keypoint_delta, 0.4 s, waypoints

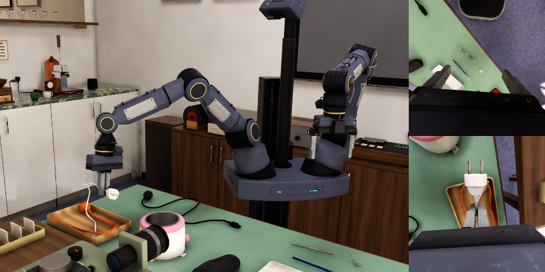R -320 506 1296, -5 99 -15, -71 -14 -69, 4. L 398 358 1261, 0 100 0, 99 0 16, 110. Camera 657, 0 24 97, 100 -2 0

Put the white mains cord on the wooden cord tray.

R477562492495500519516503516 L500500500500500500500500500
